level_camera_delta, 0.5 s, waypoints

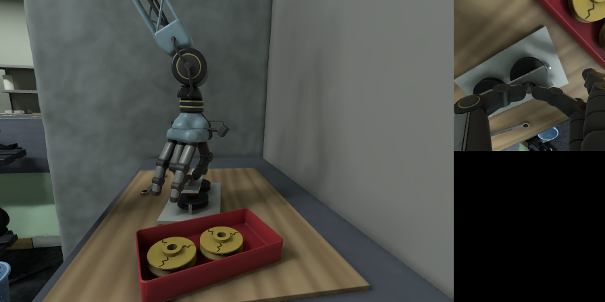R -87 197 548, 0 100 1, -50 0 -87, 8, tips 0 -18 158, 30 97 176, 0 14 160, -30 95 176. Camera 299, 1 21 98, 100 -2 0

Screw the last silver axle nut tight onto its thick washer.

R499500500499570500501t500499500i500500500m500501500r500500500
